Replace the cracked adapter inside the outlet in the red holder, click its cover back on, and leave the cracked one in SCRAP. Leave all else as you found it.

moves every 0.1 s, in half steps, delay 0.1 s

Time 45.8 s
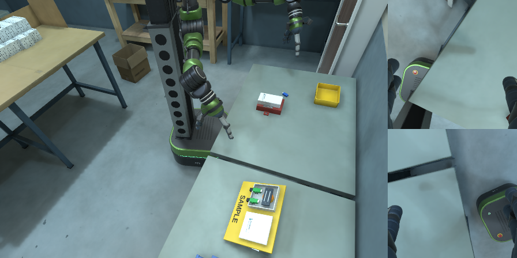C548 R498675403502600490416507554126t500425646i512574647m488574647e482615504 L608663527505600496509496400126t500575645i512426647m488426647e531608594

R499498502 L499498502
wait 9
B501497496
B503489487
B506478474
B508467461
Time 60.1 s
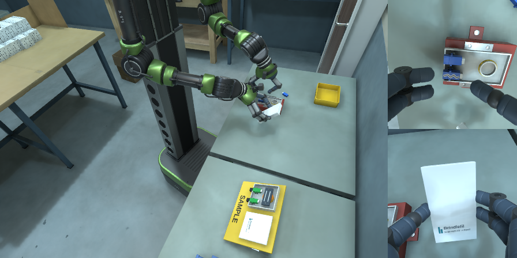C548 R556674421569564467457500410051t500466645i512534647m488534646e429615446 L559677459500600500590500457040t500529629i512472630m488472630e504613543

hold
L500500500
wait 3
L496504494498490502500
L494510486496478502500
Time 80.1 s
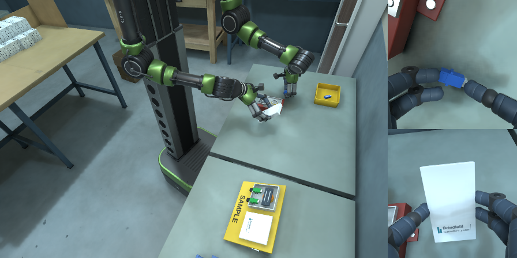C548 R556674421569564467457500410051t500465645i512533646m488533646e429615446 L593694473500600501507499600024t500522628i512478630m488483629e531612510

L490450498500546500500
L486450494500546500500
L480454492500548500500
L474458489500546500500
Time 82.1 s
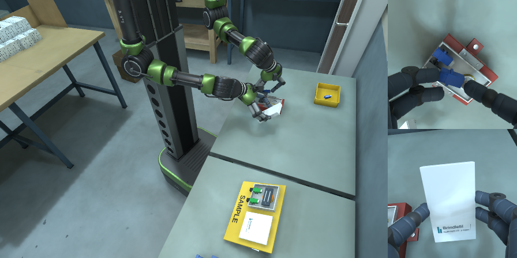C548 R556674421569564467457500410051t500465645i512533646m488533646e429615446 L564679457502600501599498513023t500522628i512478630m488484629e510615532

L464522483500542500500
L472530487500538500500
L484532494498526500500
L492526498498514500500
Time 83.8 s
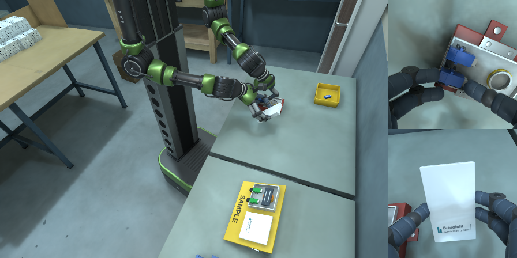C548 R556674421569564467457500410051t500465645i512533646m488533646e429615446 L558689454502600501599498485023t500521629i512478630m488484629e509615535

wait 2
Lt500498500i500504499
Lt500499500i500501500
Lt500501500i500498500m500498500
Lt500503500i500497500m500497500
Lt500504500i500496500m500496500
hold
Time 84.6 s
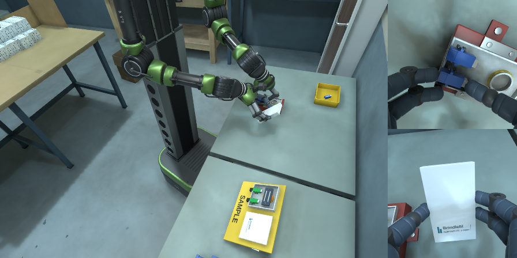C548 R556674421569564467457500410051t500465645i512533646m488533646e429615446 L557689454502600501599498485027t500523629i512477631m488483629e509615535

Lt500501500i500499500m500495501
Lm500495501
hold
Lt500501500m500497501
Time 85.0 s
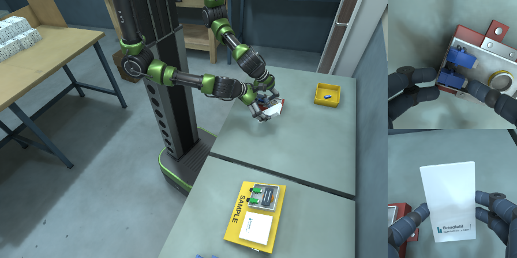C548 R556674421569564467457500410051t500465645i512533646m488533646e429615446 L557689454502600501599498485033t500526629i512474631m488478629e509615535

hold
hold
L500486500t500503500i500498500m500497500
L502472500500498500500
L512462502496490500500
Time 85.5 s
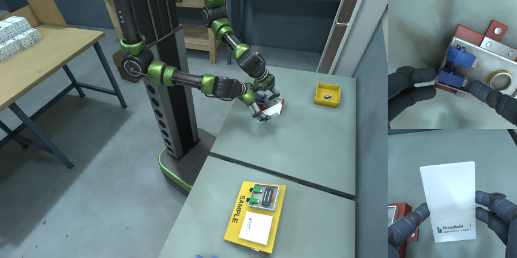C548 R556674421569564467457500410051t500465645i512533646m488533646e429615446 L558688454502600501599498485037t500528629i512473631m488474630e509615535

L524462503490480502500
L538470503482470502500
L548478503478464501500
L556484505476460501500
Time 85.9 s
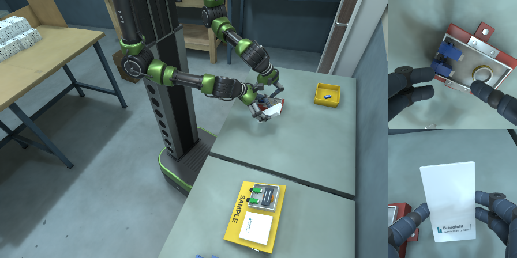C548 R556674421569564467457500410051t500465645i512533646m488533646e429615446 L562683454501600494600498497040t500529629i512472631m488472630e508615535

R500498504 L558486507474458501500
R502494512504500508500 L562486509474458501500
R505490522508500516500 L562484511474458499500
R513486536511500524500 L564484516476458499500
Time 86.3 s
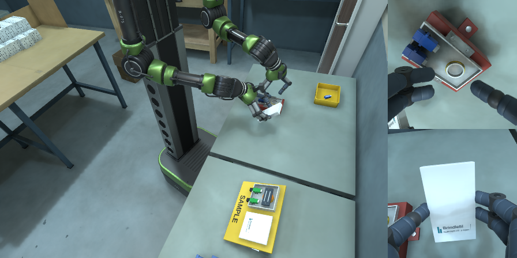C548 R556673422568566468458500409051t500465645i512533646m488533646e429615445 L572680454503598480598501522040t500529629i512472631m488472630e507615534

R517488546513500532500 L564482518476456499500
R521490555515502536500 L566482522476458499500
R523492559517502540500 L565480526474458497500
R523494561519502540500 L565480530474458495500
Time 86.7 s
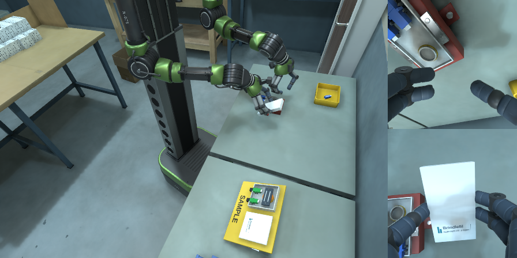C548 R559672430554580473457499410051t500465645i512533646m488533646e435615443 L584677457510594467589506545040t500529629i512472631m488472630e507615533

R523496561519500542500 L565478532474458495500
R521496561519500542500 L567478536476458495500
R523496561519500542500 L567476538476458495500
R523498561519502540500 L567476542476458495500
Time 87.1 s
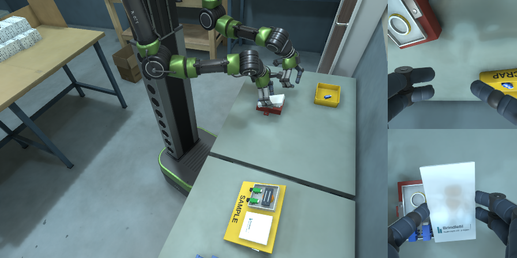C548 R562672440533593483457498410051t500465645i512533646m488533646e448615442 L596674462521588457576513564040t500529629i512472631m488472630e506615532

R523500561519500540500 L565476546476458495500
R521512559517500538500 L565474550476458493500
R519522554515500536500 L565472554476456493500
R513538540511500524500 L565472558476456491500
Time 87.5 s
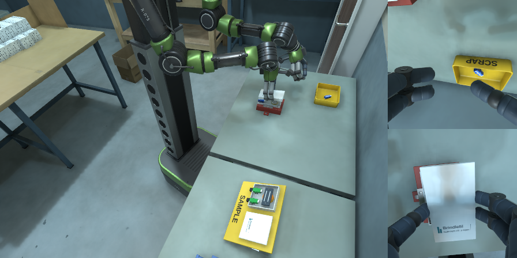C548 R566673451510599492457497410051t500465645i512533646m488533646e464612442 L607670469534581452559521578040t500529629i512472631m488472630e506615531

R505546524 L563472562476458491500
R500542510502500504500 L558470563476458489500
R496530502 L556470565476458489500
L548472565478462491500
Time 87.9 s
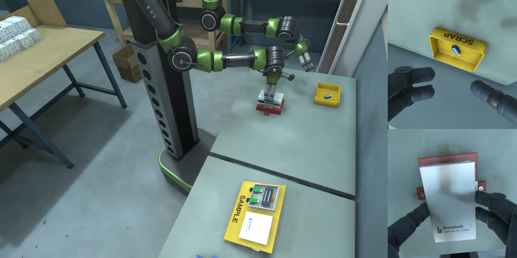C548 R567680455501600496457497410051t500465645i512533646m488533646e473609442 L619665480550572452539531587040t500529629i512472631m488472630e506615529

L543476559482466492500
L527482541488478494500
hold
hold
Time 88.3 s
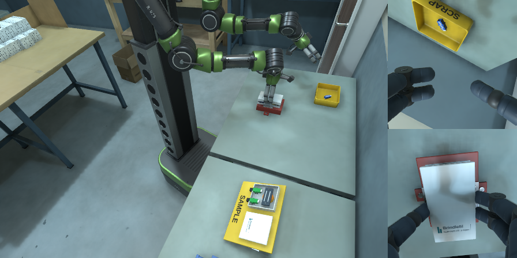C548 R567682455501600496457497410051t500465645i512533646m488533646e474609442 L626661489562564455525538589040t500529629i512472631m488472630e506615528

R498498500
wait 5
L496498498
hold
hold
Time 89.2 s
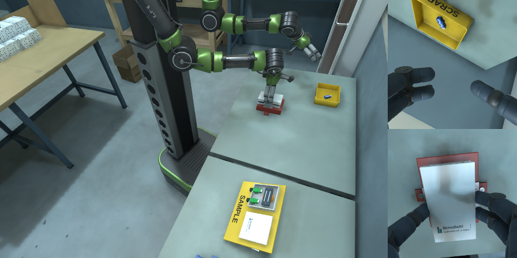C548 R567682455501600496457497410051t500465645i512533646m488533646e474609442 L626661489562564455525539589040t500529629i512472631m488472630e506615528

hold
R498500500500498500500
R498500500500496500500
hold
hold
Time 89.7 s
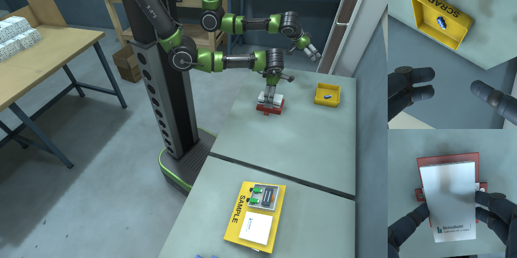C548 R567682455501600496459497409051t500465645i512533646m488533646e474609442 L626661489562564455525539589040t500529629i512472631m488472630e506615529

hold
hold
R498498500500498500500
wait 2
R496498500
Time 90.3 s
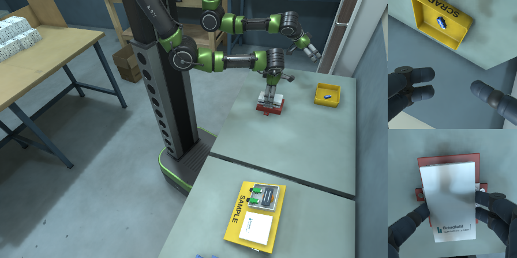C548 R567682455501600496460497409051t500465645i512533646m488533646e474609442 L626661489562564455525539589040t500529629i512472631m488472630e506615529

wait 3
R498504500
R498510500
R498510500
hold
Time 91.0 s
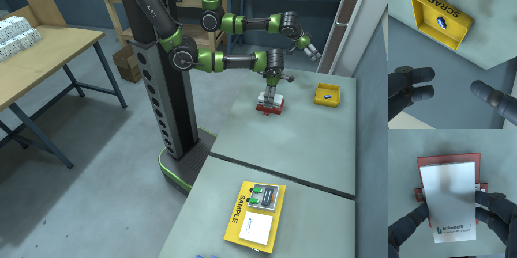C548 R567683455501600496460497409051t500465645i512533646m488533646e474609442 L626661489562564455525539589040t500529629i512472631m488472630e506615529

hold
hold
R496500500
R496494500
R496492500
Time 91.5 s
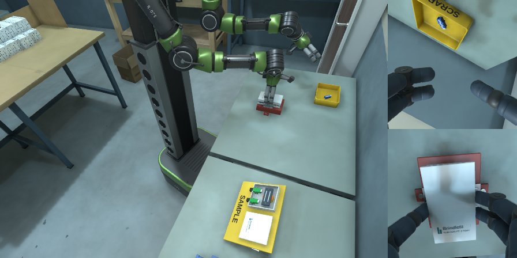C548 R567682455502600496460497409051t500465645i512533646m488533646e475609442 L626661489562564455525539589040t500529629i512472631m488472630e506615529

hold
hold
hold
hold
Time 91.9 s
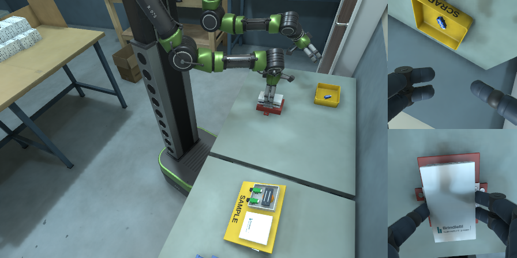C548 R567682455501600496460497409051t500465645i512533646m488533646e474609442 L626661489562564455525539589040t500529629i512472631m488472630e506615529

hold
R498506498
R500512498
hold
R498506500
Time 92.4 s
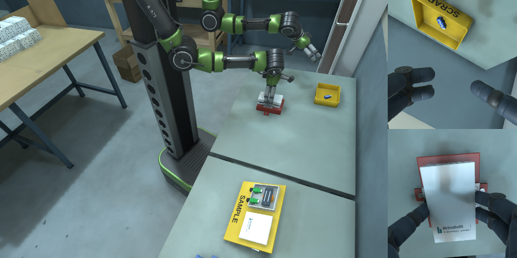C548 R567683455501600496460497409051t500465645i512533646m488533646e474609442 L626661489562564455525539589040t500529629i512472631m488472630e506615529

hold
hold
R496498502
R496492502
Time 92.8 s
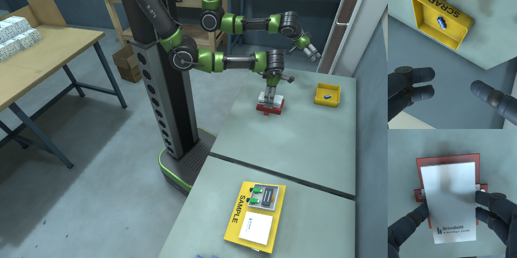C548 R567683455501600496459497409051t500465645i512534646m488533646e475609442 L626661489562564455525539589040t500529629i512472631m488472630e506615528

hold
hold
hold
hold
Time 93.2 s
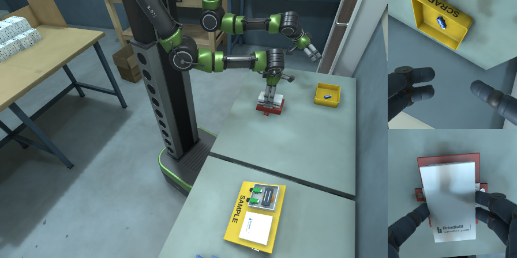C548 R567682455501600496460497409051t500465645i512533646m488533646e474609442 L626661489562564455525539589040t500529629i512472631m488472630e506615529

R498504500
R498508500
R498508500
hold
hold
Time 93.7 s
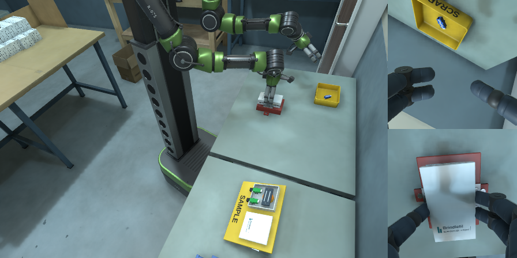C548 R567683455501600496460497409051t500465645i512533646m488533646e475609442 L626661489562564455525539589040t500529629i512472631m488472630e506615529

hold
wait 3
R496502498
hold
Rt500534489i500474493m500474493
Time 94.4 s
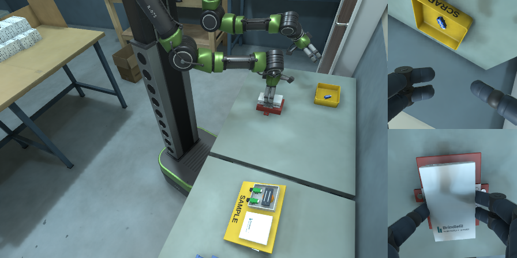C548 R567683455502600496460497409051t500465645i512533645m488533646e474609442 L626661489562564455525539589040t500529629i512472631m488472630e506615529

R498500500500500500500
hold
hold
R496502498502502498500
R496506498502504498500
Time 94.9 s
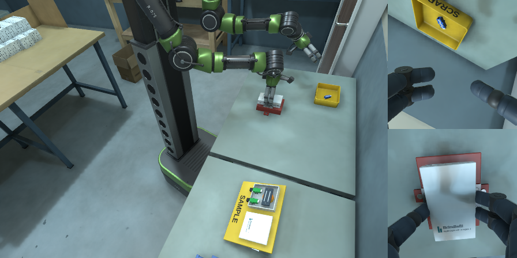C548 R567683455502600496460497409051t500465645i512534646m488534646e474609442 L626661489562564455525539589040t500529629i512472631m488472630e506615529

R496510498502504498500
R496514500
R496518500
R496522500
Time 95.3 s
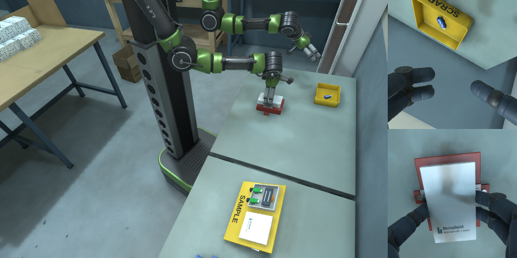C548 R567684455503600497458499409051t500465645i512534646m488534646e474609442 L626661489562564455525539589040t500529629i512472631m488472630e506615529

R496524500
R496526500t500534488i500474494
hold
hold
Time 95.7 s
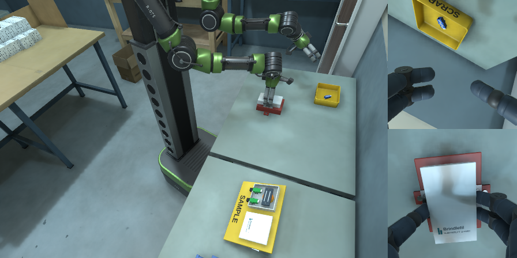C548 R567685455503600497458499409051t500466645i512534646m488534645e474609442 L626661489562564455525539589040t500529629i512472631m488472630e506615528

R496516498
R494508498
R496500498
R496494498
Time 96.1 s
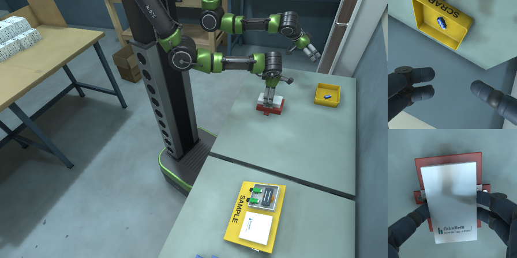C548 R567684455503600497458498409051t500466644i512534646m488534646e474609442 L626661489562564455525539589040t500529629i512472631m488472630e506615528

R496494498 L498498500
hold
hold
hold
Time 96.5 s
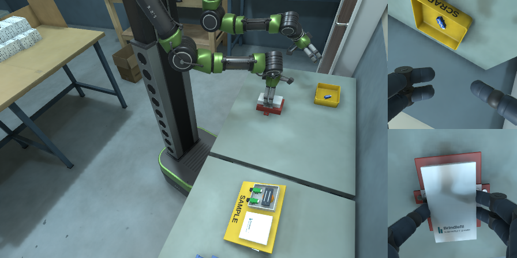C548 R567684455502600497458498409051t500466645i512534646m488534646e474609442 L626661489562564455525539589040t500529629i512472631m488472630e506615529

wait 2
R496498498t500518496i500486498m500486498
R496500498t500501500i500499500m500499500
Rt500499500i500501500m500501500
Rt500498500i500503500m500503500
Rt500498500i500504500m500504500
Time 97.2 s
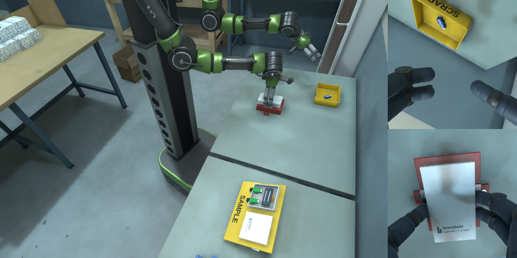C548 R567684455503600497458498409055t500463645i512535646m488535646e473609442 L626661489562564455525539589040t500529629i512472631m488472630e506615529

Rt500493500i500508500m500508500
Rt500490500i500508500m500508500
R498496500t500492500i500506500
R498486502t500497500
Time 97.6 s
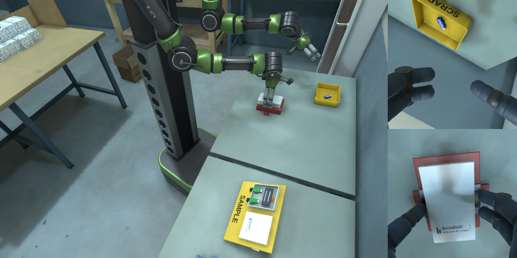C548 R567684454503600497458498409069t500456645i512542646m488542646e473609442 L626661489562564455525539589040t500529629i512472631m488472630e506615529

R498470500i500502500
R496450500496498492500
R494434498492496482500
R488426494489494470500
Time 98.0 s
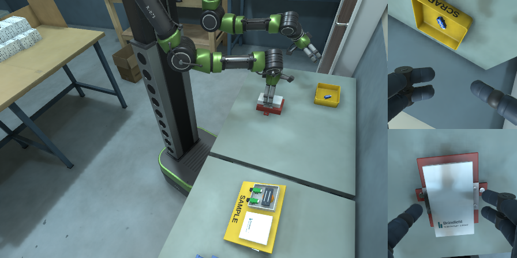C548 R567680455504600497458499409075t500453645i512545646m488545646e472610442 L626661489562564455525539589040t500529629i512472631m488472630e506615529

R484422486487494464500
R479428473487492460500
R475434463485492458500
R469448451485492458500
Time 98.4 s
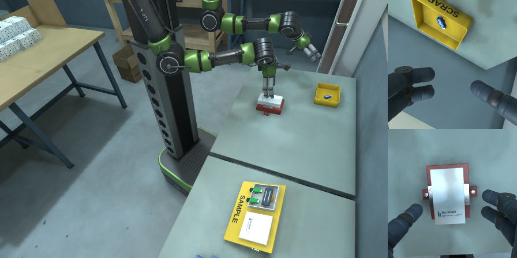C548 R566668452523597491461500408075t500453645i512545646m488545646e459613442 L626661489562564455525539589040t500529629i512472631m488472630e506615529

R463460441485492458500
R460476435485492458500
R458488431485492458500
R458496431485492460500
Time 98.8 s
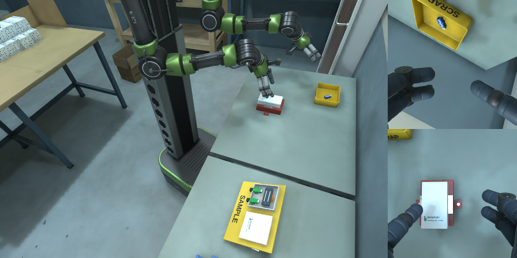C548 R561660443546587485466501406075t500453645i512545646m488545646e443615442 L626661489562564455525539589040t500529629i512472631m488472630e506615529

R460500431485492462500
R465502441487494466500
R473502453489496472500
R483500472492498482500
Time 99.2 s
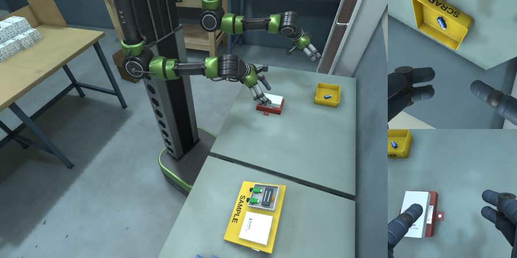C548 R555659432565573481471501404075t500453645i512545646m488545646e429615445 L626661489562564455525539589040t500529629i512472631m488472630e506615528

hold
hold
R498500500
hold
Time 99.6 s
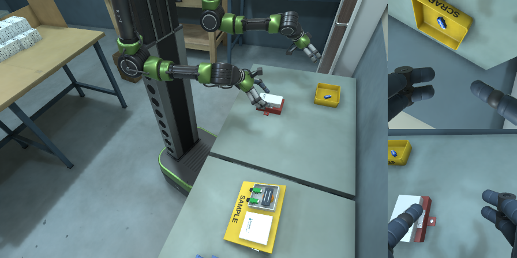C548 R553659428571567479472500404075t500453645i512545646m488545646e426614447 L626661489562564455525539589040t500529629i512472631m488472630e506615528

hold
hold
hold
hold
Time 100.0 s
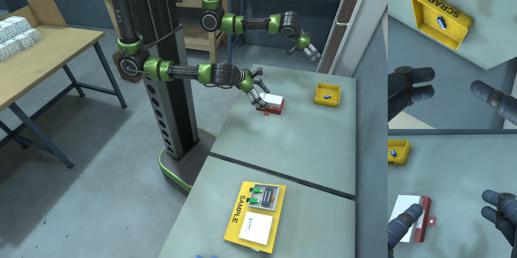C548 R553660428571567479472500404075t500453645i512545646m488545646e426614447 L626661489562564455525539589040t500529629i512472631m488472630e506615528

hold
hold
hold
hold
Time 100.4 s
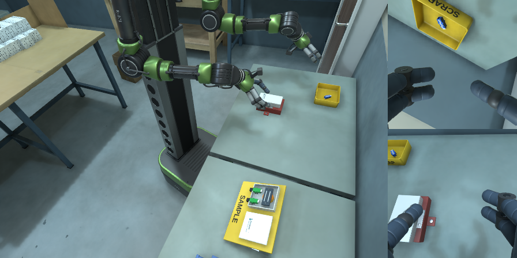C548 R553660428571567479472500404075t500453645i512545646m488545646e426614447 L626661489562564455525539589040t500529629i512472631m488472630e506615528

done
